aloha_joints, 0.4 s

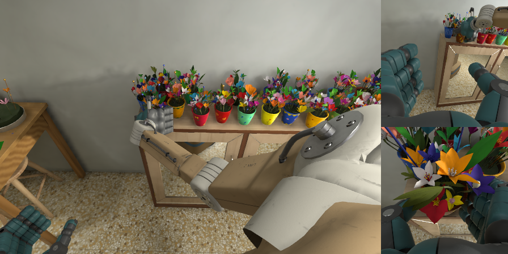R joints 28 10 58 -45 -51 161, 710 -447 908, 61 -62 -49, -71 -70 1, 67, tips 0 -48 180, 43 45 183, 14 45 183, -14 45 183, -43 45 183. L joints 3 7 73 104 -59 -7, 528 72 925, 55 -84 -3, -83 -54 15, 98, tips 0 63 181, 43 -60 184, 14 -60 184, -14 -60 184, -43 -60 184. Torso joints 652. Camera 79 -58 1554, 51 -50 -70, -69 -72 0
[0.050, 0.121, 1.274, 1.818, -1.027, -0.126, 0.63, 0.000, 0.063, 0.181, 0.043, -0.060, 0.184, 0.014, -0.060, 0.184, -0.014, -0.060, 0.184, -0.043, -0.060, 0.184, 0.485, 0.179, 1.015, -0.785, -0.898, 2.803, 0.43, 0.000, -0.048, 0.180, 0.043, 0.045, 0.183, 0.014, 0.045, 0.183, -0.014, 0.045, 0.183, -0.043, 0.045, 0.183, 0.652]

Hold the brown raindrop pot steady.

[0.050, 0.121, 1.275, 1.818, -1.027, -0.126, 0.63, 0.000, 0.064, 0.181, 0.043, -0.061, 0.184, 0.014, -0.061, 0.184, -0.014, -0.061, 0.184, -0.043, -0.061, 0.184, 0.433, 0.184, 1.165, -0.675, -0.882, 2.626, 0.33, 0.000, -0.036, 0.178, 0.043, 0.038, 0.182, 0.014, 0.037, 0.182, -0.014, 0.038, 0.182, -0.043, 0.038, 0.182, 0.652]
